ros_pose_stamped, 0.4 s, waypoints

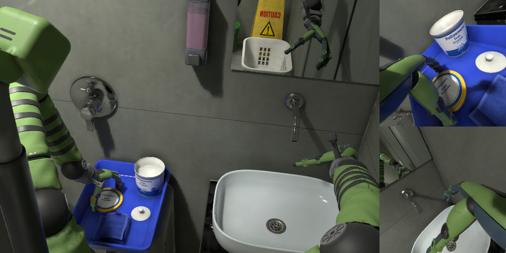R 727 -16 1118, 12 78 -61, 98 -17 -3, 118, tips 15 -28 141, 23 110 144, 6 110 144. L 348 530 721, 0 -1 -100, -91 -41 0, 118, tips 16 18 143, 24 -122 140, 6 -124 144. Camera -119 -510 1877, 51 63 -59, 80 -60 4
right_pose: {position: {x: 0.7274, y: -0.0161, z: 1.1180}, orientation: {x: -0.692, y: -0.573, z: -0.328, w: 0.292}}
right_gripper: {position: 0.1181}
right_thumb: {thumb_x: 0.0151, thumb_y: -0.0277, thumb_z: 0.1408}
right_index: {index_x: 0.0232, index_y: 0.1102, index_z: 0.1438}
right_middle: {middle_x: 0.0062, middle_y: 0.1104, middle_z: 0.1438}
left_pose: {position: {x: 0.3477, y: 0.5295, z: 0.7210}, orientation: {x: 0.838, y: -0.545, z: 0.001, w: 0.002}}
left_gripper: {position: 0.1181}
left_thumb: {thumb_x: 0.0160, thumb_y: 0.0176, thumb_z: 0.1428}
left_index: {index_x: 0.0241, index_y: -0.1220, index_z: 0.1399}
left_middle: {middle_x: 0.0063, middle_y: -0.1242, middle_z: 0.1435}

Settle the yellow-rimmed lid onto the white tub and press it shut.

right_pose: {position: {x: 0.7273, y: -0.0162, z: 1.1180}, orientation: {x: -0.691, y: -0.573, z: -0.329, w: 0.292}}
left_pose: {position: {x: 0.3477, y: 0.5297, z: 0.7177}, orientation: {x: 0.838, y: -0.545, z: 0.001, w: 0.002}}
left_thumb: {thumb_x: 0.0159, thumb_y: 0.0177, thumb_z: 0.1427}
left_index: {index_x: 0.0242, index_y: -0.1222, index_z: 0.1398}
